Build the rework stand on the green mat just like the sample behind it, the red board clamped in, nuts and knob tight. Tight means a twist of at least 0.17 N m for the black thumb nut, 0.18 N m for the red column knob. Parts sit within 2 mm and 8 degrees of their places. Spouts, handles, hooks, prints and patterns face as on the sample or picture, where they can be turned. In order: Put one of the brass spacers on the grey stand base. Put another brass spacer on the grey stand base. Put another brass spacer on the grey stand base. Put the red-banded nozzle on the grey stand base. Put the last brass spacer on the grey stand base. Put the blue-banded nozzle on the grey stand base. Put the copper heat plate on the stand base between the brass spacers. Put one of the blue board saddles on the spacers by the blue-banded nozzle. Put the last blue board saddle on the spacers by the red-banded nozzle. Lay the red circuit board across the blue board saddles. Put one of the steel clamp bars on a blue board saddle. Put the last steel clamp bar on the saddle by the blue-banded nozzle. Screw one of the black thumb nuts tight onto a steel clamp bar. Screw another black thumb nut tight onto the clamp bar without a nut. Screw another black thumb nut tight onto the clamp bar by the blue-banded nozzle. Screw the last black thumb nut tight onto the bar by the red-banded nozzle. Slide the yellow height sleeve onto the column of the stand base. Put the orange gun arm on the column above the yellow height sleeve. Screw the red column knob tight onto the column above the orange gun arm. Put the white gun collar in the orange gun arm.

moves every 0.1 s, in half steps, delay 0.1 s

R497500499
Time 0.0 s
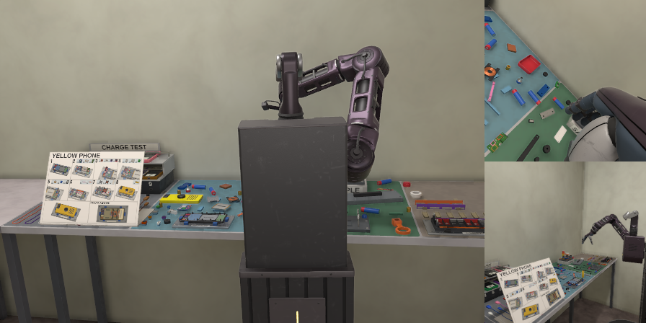C515 R534593660500600500507500600080t513490603i518589604m503590605r489590602l476588586e592531608

Rm500499500
Ri498500500m500484499r500491501l500498501
Ri496500500m500463488r500464495l502480506
Ri496500500m501453468r502447473l505455497
Ri497500500m502465463r502457456l506449473
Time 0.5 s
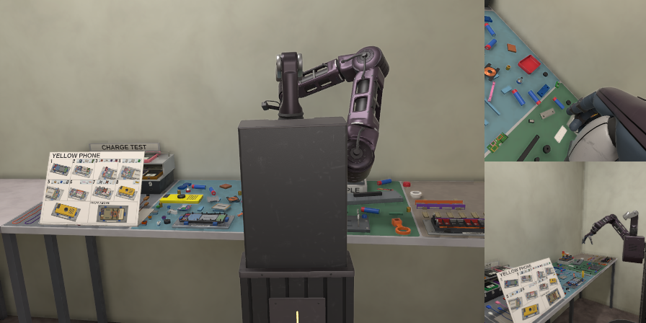C515 R534593660500600500507500600068t513490603i514589604m504552592r489552595l478565591e592531608

Rm501485474l503469461
Rr501497482l502490471
Rm500499495l500500487
Rt500501500i500499500m500500496r500501496l501500495
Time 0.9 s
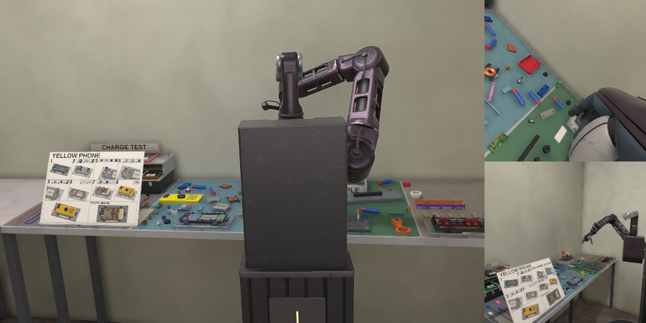C515 R534593660500600500507500600060t513489603i513589604m505537566r492533559l482532553e592531608

R517510500500498500500t500512501i500489501
R547526501499496503500t500515501i500485501
R581542505499492506500t500514501i500485501r500500499
R604552506500490507500t500512500i500487500e603548480
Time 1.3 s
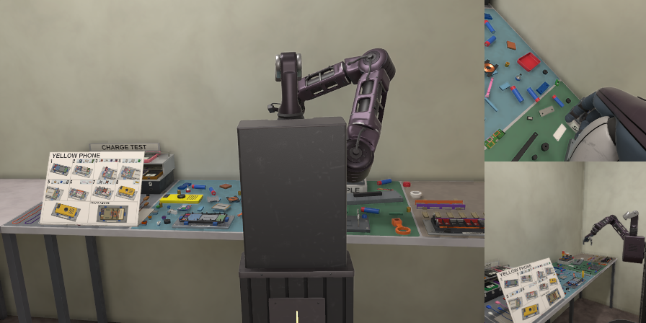C515 R543598661498600500504501600039t513503605i513574605m505537563r492534556l482533550e602535608

R614558506500490507500t500513500i500488500e613564473
R614560506500490507500t500512500i500489500e619592469
R614562506500490507500t500509500i500495500e616612461
R614562506500490507500t500502500i500496500e598606449
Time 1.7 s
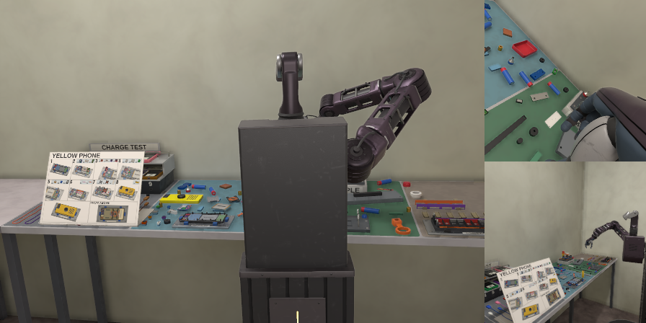C515 R568611663492600499496500600019t513517605i513561605m505537563r492534556l482533550e627553601

R615562508500490507500t500503500e583600440
R615562508502490506500t500503499i500495499m500500499r500500499
R615560508501490504500t501511497i501488497m501500498r500500498l500500498e548578440
R614560506499490506500t500504499i500496499m501500500r500500499l500500499e536570446
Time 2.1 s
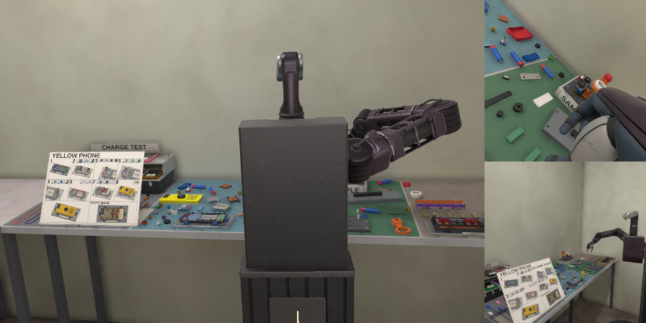C515 R592624665487599498489500599011t513522604i513555604m505537562r492534555l482533550e641572589

R614560506499490506500t499498501i499504501m500500501r500500501l500500501e524554457
R615560508499490506500i499507502r500500501l500500501e514538471
R615560508499488506500e509534484
R613560509499488506500e503532501
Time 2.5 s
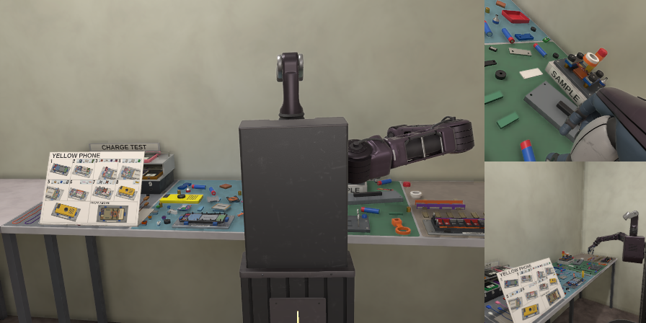C515 R617637667481598496481501598014t512521605i513559605m505537562r492534556l482533550e645582582

R612560508499490506500t500499500e497528514
R608560508501490504500
R585558507501492504500
R551556504501494502500
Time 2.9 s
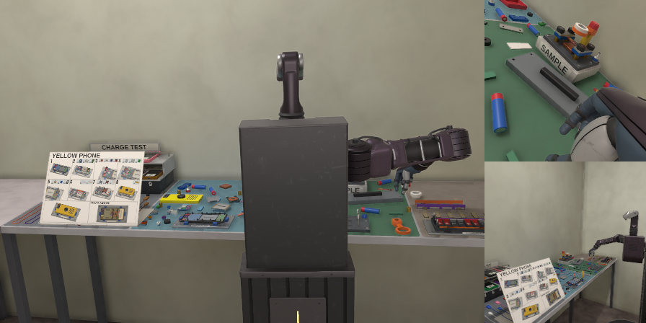C515 R639650668477597493475500597015t512520605i513559606m505537562r492534556l482533550e644588587

R523540501501496502500
hold
hold
hold
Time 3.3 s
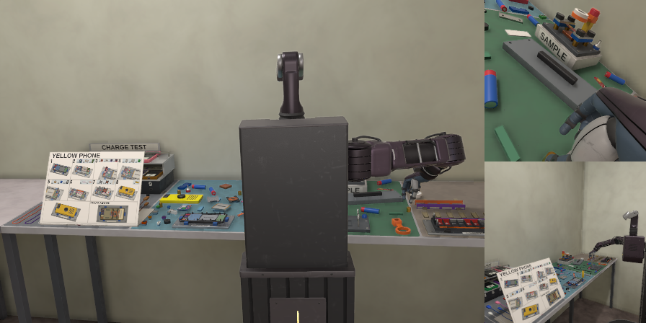C515 R642656669476597493473500596015t512520605i513559606m505537562r492534556l482533550e642592590

hold
hold
R496498498
hold
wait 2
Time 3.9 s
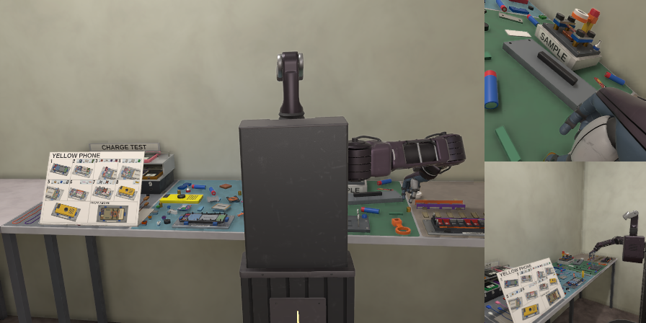C515 R642655669476597494473500596015t512520605i513559606m505537562r492534556l482533550e642592590

R503502498
R508510497
R505518497
R501524497
R499526498
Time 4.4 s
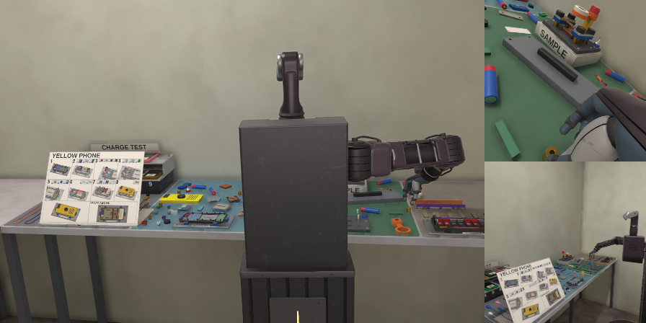C515 R643658668476597493473500596015t512520605i513559606m505537562r492534556l482533550e642594591

R499526498
R499520498
R497512499
hold
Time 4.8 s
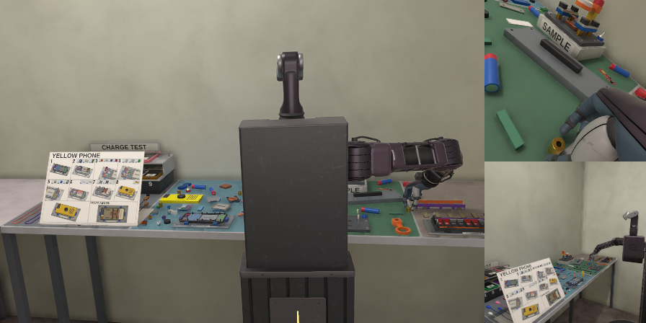C515 R643663668476597493473500596015t512520605i513559606m505537562r492534556l482533550e641596592

R497500499
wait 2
R499498498t500506500i500494500
hold
Ri500494500
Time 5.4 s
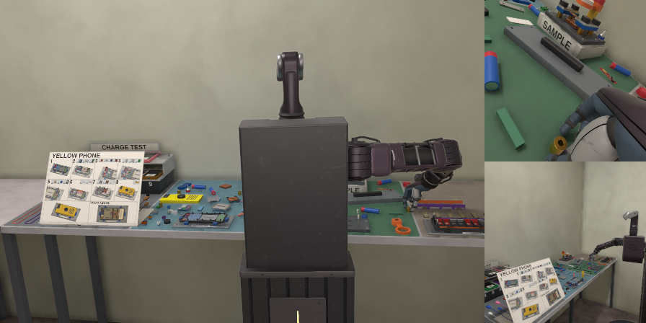C515 R643664668476597493473500596011t512523605i513556606m505537562r492534556l482533550e641596592

R499498498i500497499
Rt501506498i501493498m500500499r500500499l500500499
Rt500501500i500499500m501500500r500501500l500501500
Rt500504499i500496499m500500499
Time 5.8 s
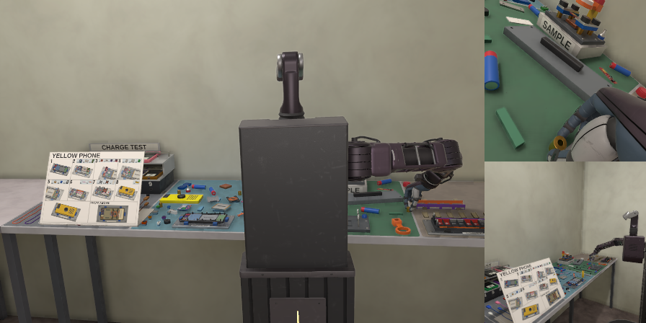C515 R643664668476597493473500596004t513527604i513551605m505537562r492534555l482533550e641596592

Rt500508498i501491497m500500498r500500498l500500498
Rt501511496i502488496m500500497l501500498
hold
Rt502511497m500500497r500500498l501500498
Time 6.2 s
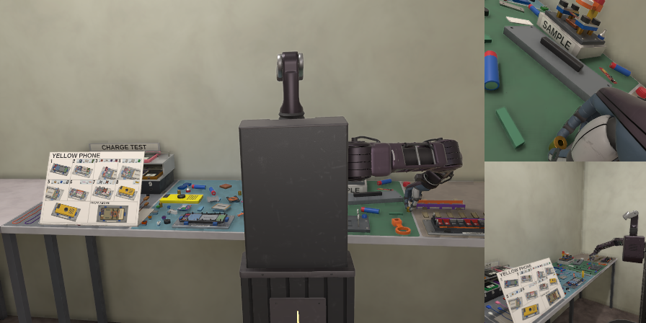C515 R643664668476597493473500596003t512527604i513550605m506537560r492534554l482533548e641596592

Rr500500498
Rm500500497r500500498l500500498
Rt501511497r500500498l500500498
hold
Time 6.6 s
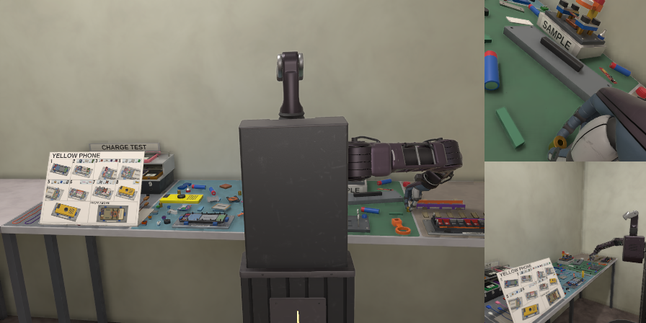C515 R643664668476597493473500596003t513527604i513550605m506537557r492534551l483533546e641596592

Rt501509497i502491497m500500498r500500498l500500498
Ri501492498m500500498r500500498
Rt501508498m500500498l500501499
Rm500501498r500501498l500501499
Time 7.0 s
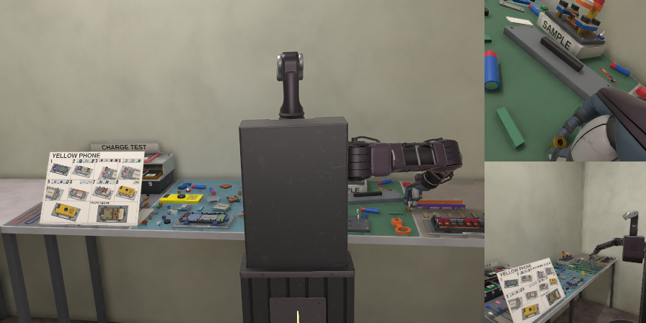C515 R643664668476597493473500596003t513528604i513550605m506537554r492534549l482533544e641596592

Rt500506498i501492497
Rt500506498i501494498l500501500
R492486496501496497500t500504499i500496499m500500501r499501501l500500501
R482462491502486499500t501506499i501496499m500499502
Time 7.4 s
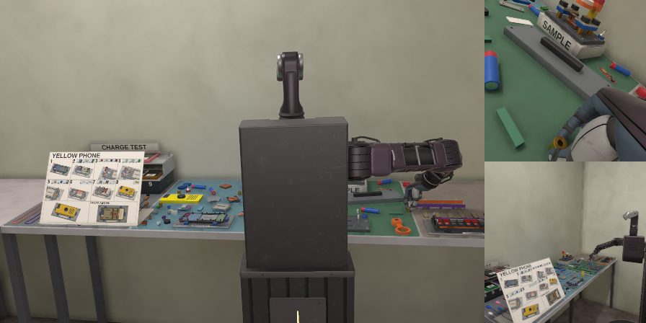C515 R643664668476597493473500596005t512527604i513550605m506538553r492534548l482535543e641596592

R456446482500474500500t501507498i501494498
R421450467498460501500i501493498
R394458456500448500500
R385464453501444502500t501506499i501494498e507482483
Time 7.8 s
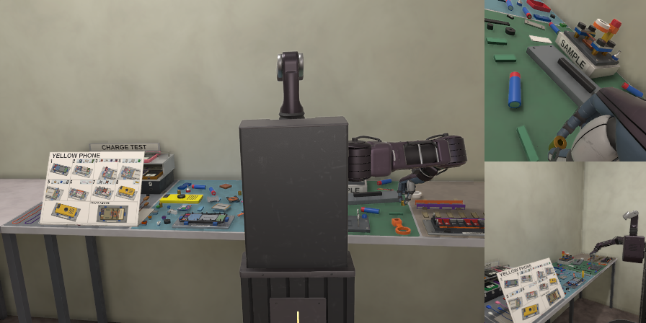C515 R632654663479597489452500588004t513527604i513550605m506537555r491535549l482534544e644591586

R385464453499444503500i501493498e504482492
R385464453499444503500e499486503
R385466453499444503500e497492509
R388468454499446503500t500505499i501495499m500500501r500500501l500500501e493492517
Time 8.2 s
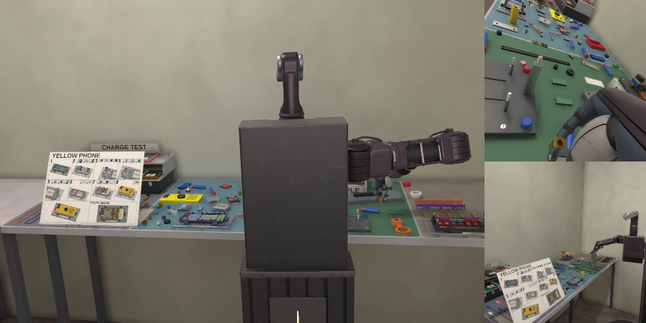C515 R609647653484597482421499562004t513527605i513550605m506537555r491535549l482534544e644588586

R408486462498454501500t500504499i501496499m500500502e490494524
R441510475498468501500t500503499i500497499m500500503r500500502l501499502
R470522489498480501500t500502499r500499502l501499502
R488514496i500498499m500500502r500499502
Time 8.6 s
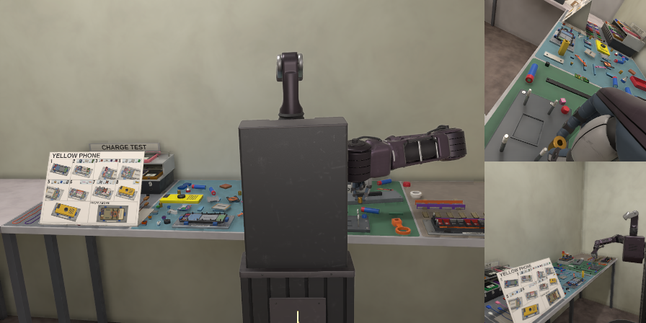C515 R593646646490597478407499537005t513526605i513551605m506537557r491535550l482534546e642588591

Rm499500502r500500502l500500502
Rt501505499i501496499l500500501
Rt501508498i501492498m500500499r500500499l500500499
R499502498t501511497i502489497m500500497r500500498
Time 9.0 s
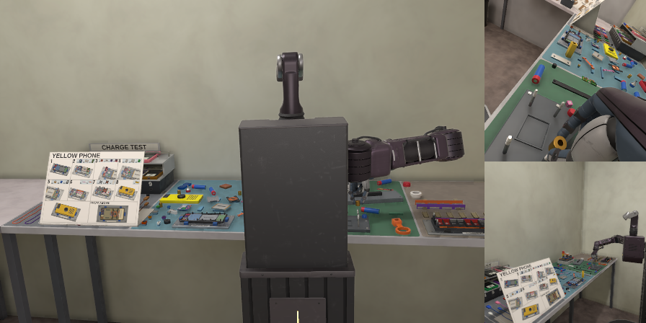C515 R592647646490597477406499535004t513527604i513551605m505537559r491535553l482533548e642588591

R499506498502500499500t501509498i502490497l501501498
R498508497t500508498i501492497m500500497r500500498l501501498
R498508497501500497500t500506499i500494498r500500498
R499508498501500497500t501505499i500496499r500501498l500500499
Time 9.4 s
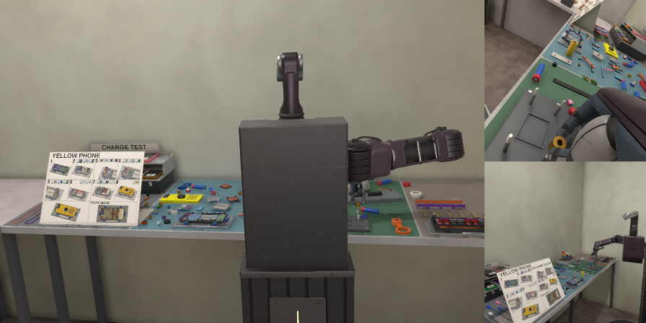C515 R592648646491597478406499535004t512527605i514550605m505537555r491534550l482534545e642588591

R497508499t501504499i500497499m500500501r500501500
R497508499t501503499i500498499m500500502r500500502l500500501
R497510499t500502499m500500503l500499502
R497518499m500500503r500499503l500499503
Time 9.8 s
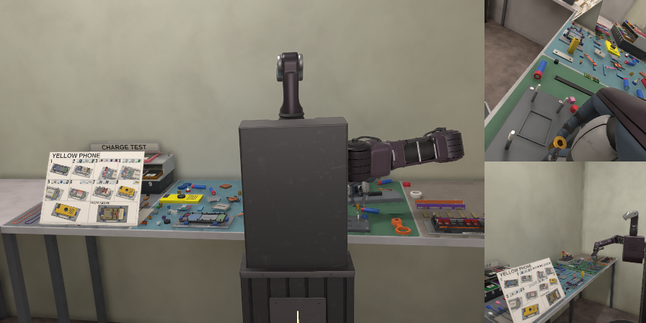C515 R592650646492597478406500535005t513526605i513551605m505537556r492535550l482534545e642589591

R497528499t501505499i501495499
R499536498t501509498i501492498m500501500r500501500l501500500
R499538498t501511497i502490497m500500498r500500498l501501498
R497532499t501509497i502491497r500500498
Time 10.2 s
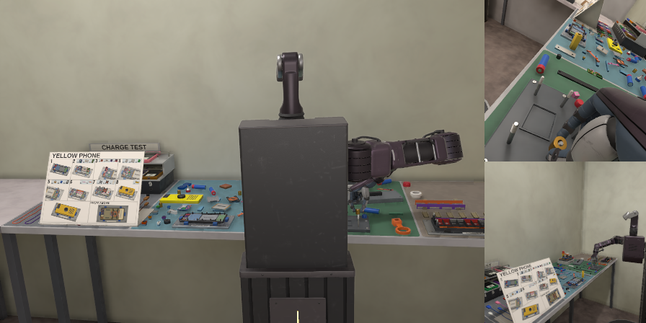C515 R592657646491597478406500535004t513527604i513550605m505537558r492535552l482533547e641592593

R497520499t501507498i501493498m500500497r500500498l500500498
R497510499t501505499i500495499r500501498l500500499
Rm500500499
R499500498t501505499i501496499m500500501
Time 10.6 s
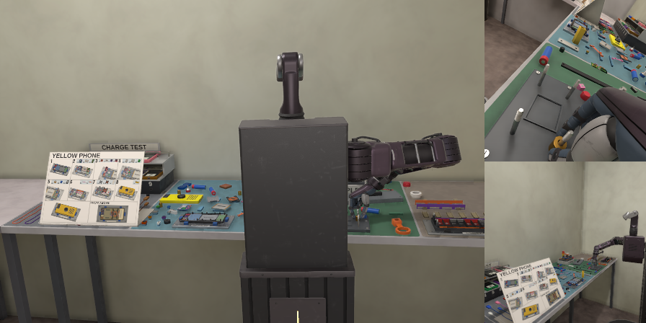C515 R592661646491597478406500535005t513526604i513550606m506537555r492535549l482534545e641593593

Rt501504499i501497499r500500501l500500501
Rt500503499i500498499m500500502r500499502
Rm500500502r500499503l500500502
Rt500502500i500499500r500500501
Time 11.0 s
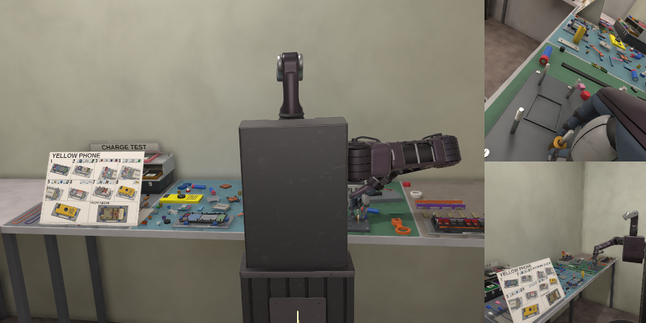C515 R592661646491597478406500535005t513526604i513550605m506537557r492535551l482534546e641593593

Rt500501500m500500499r500500499l500500499
Rt500499500i500501500l500500499
Rt500497500i500503500r500500499
Rt500495500i500505500
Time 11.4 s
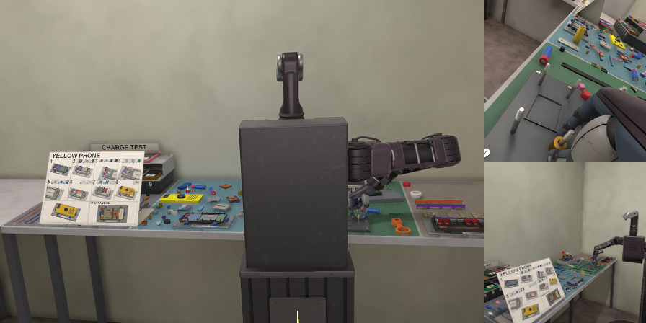C515 R592661646491597478406500535007t512525605i513552606m506537556r492534550l482534546e641593593

Rt501494500i500507500m500500502r500500502l500500501
Rt500496500m500499503r500499502l500500502
Rm500499503r500499503l500500502
Rm500500504
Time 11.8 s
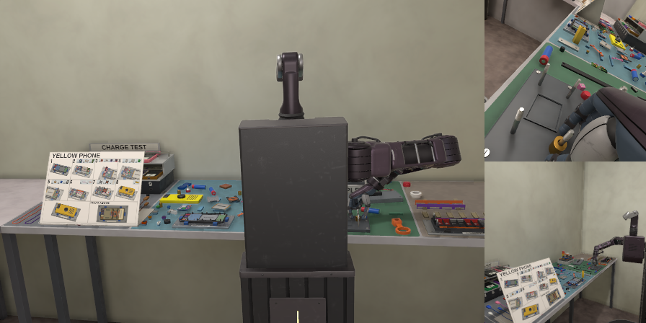C515 R592661646491597478406500535015t513520605i513559606m506536559r492534552l482534547e641593593

Ri499500500r500500502l500500501
Rr500500502l501499502
R497498499t500501500l501499502
hold
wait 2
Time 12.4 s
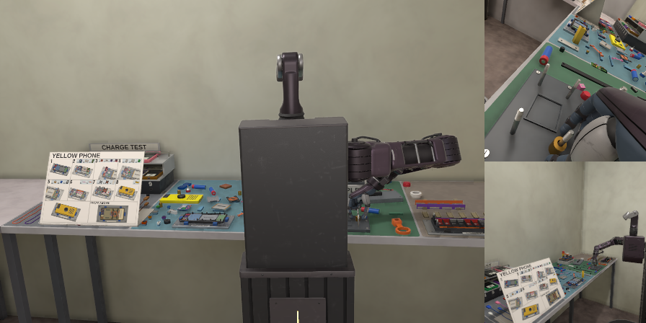C515 R592661646491597478406500535015t513520605i512559606m506536562r492533555l482533550e641593593

R499494498
R499486498
R499464498e504482495
R496442501e504474495
R482420505498502501500e503472498
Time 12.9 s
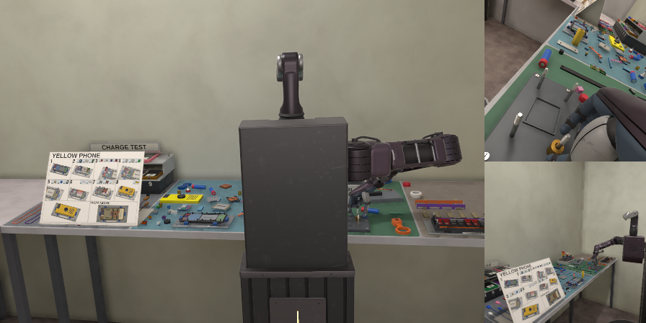C515 R592656646491597478406500535015t513520605i512559606m506536562r492533555l482533550e642590592

R462414512498504501500e496470508
R427442524500504500500
R396480536499504498500
R382504540499504498500
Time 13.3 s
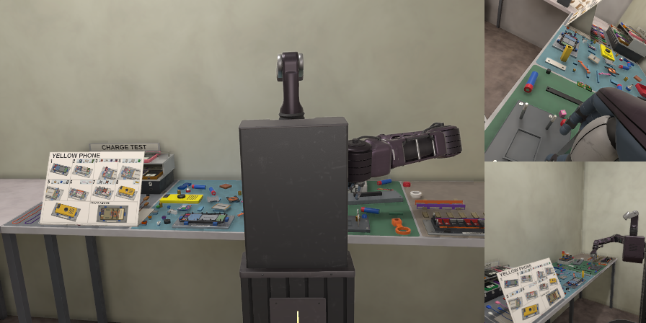C515 R581642649491597478407500537015t513520605i512559606m506536562r492533555l482533550e638585599

R379512540500504500500e445496582
R381514539501506502500e438494579
R382514537501506502500e428496579
R381514539501506502500e422496573
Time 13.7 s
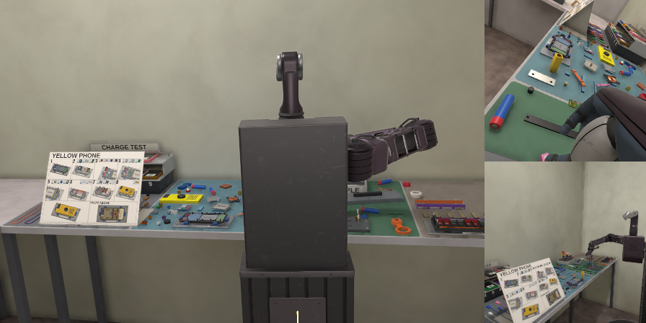C515 R556644658490597477408500540015t513520605i512559606m506536562r492533555l482533550e624584616

R382514540503506501500
R384514539502506499500
R389514536
R408512529503504501500
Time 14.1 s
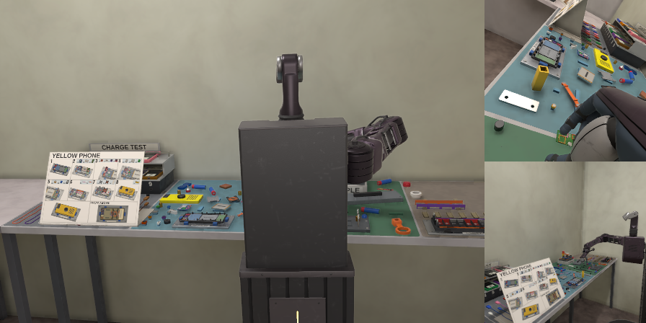C515 R532647666490597477410501543015t513520605i512559606m506536562r492533555l482533550e605585630

R431508523503504501500e439504528
R462504512e464500515
R485502503e485496506
hold
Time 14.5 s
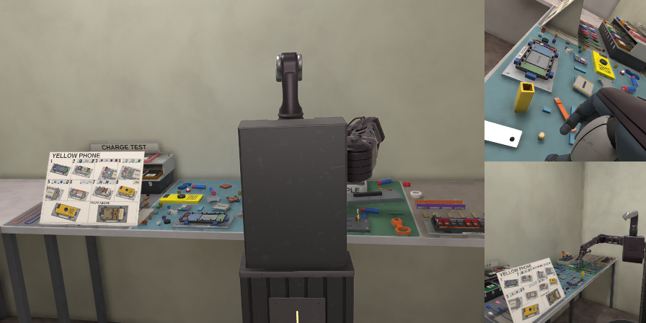C515 R520649670490597478411500545015t513520605i512559606m506536562r492533555l482533550e596585634

hold
hold
B500503498
B501509496
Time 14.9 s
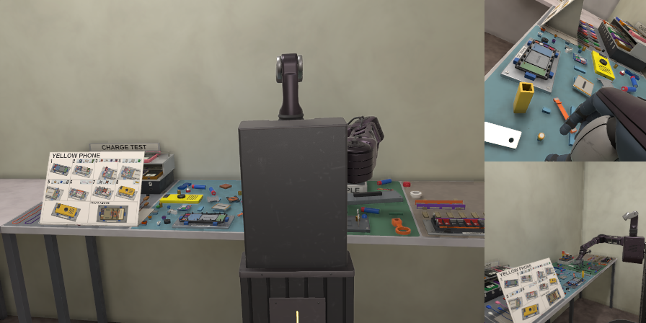C515 R520649670489597479411500545015t513520605i512559606m506536562r492533555l482533550e596585633

B501516492
B502523489
B503529486
B503535483
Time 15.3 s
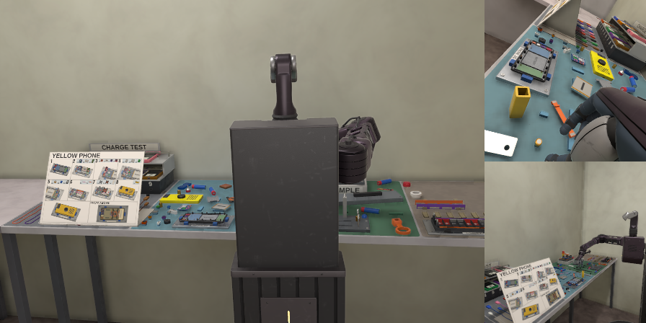C515 R515649671489597479412500547015t513520605i512559606m506536562r492533555l482533550e590585633

B504540480
B505545477
B505551474
B505556472
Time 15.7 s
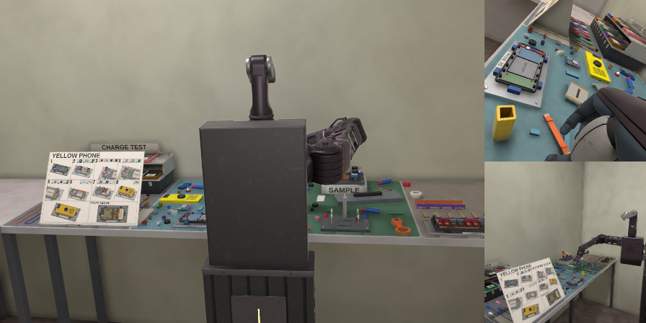C515 R506649675487597480415500552015t513520605i512559606m506536562r492533555l482533550e577585632

B506559471
B507563469
B507567467
B508569465
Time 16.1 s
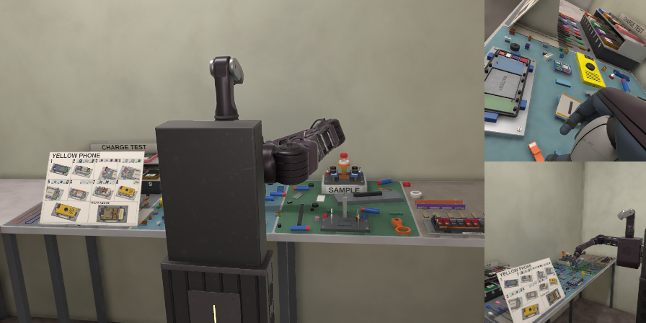C515 R492649681486597481420500560015t513520605i512559606m506536562r492533555l482533550e558585632

B508570465
B508573463
B508574463
B508575463
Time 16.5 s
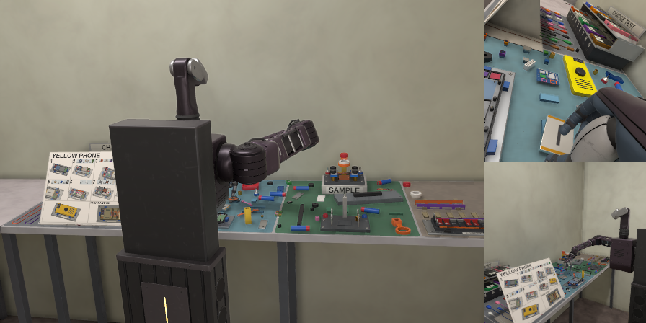C515 R477649691484597483427500568015t513520605i512559606m506536562r492533555l482533550e537585635

B508574463
B508573463
B508571465
B507569466
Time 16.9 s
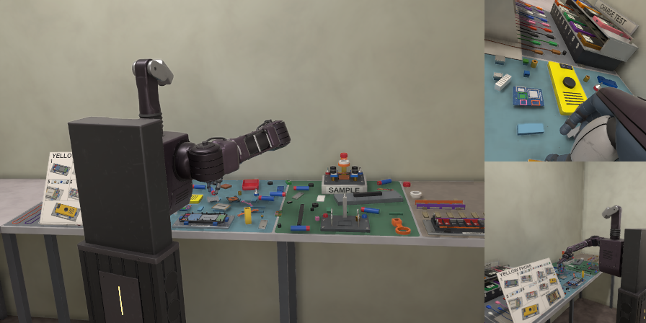C515 R461649702482597484435500576015t513520605i512559606m506536562r492533555l482533550e516585640

B507567466
B507563468
B507560470
B506556472
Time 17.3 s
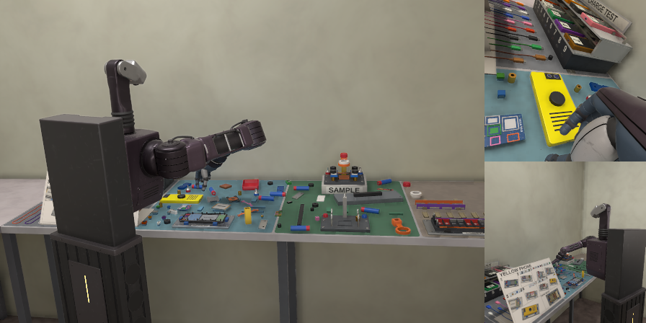C515 R449649714481597486442500582015t513520605i512559606m506536562r492533555l482533550e498585646

B505551474
B504547477
B504541480
B503535483
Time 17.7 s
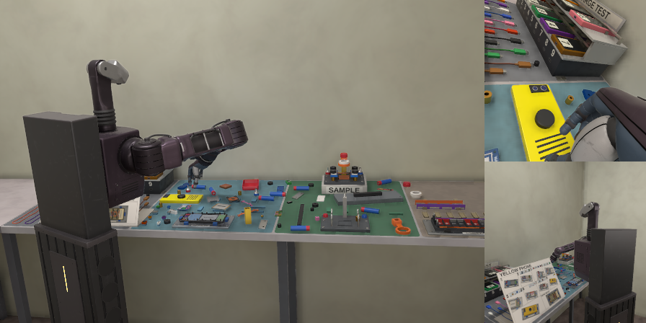C515 R441649723480597488449500586015t513520605i512559606m506536562r492533555l482533550e485585652

B503529485
B502523488
B501517492
B500510495
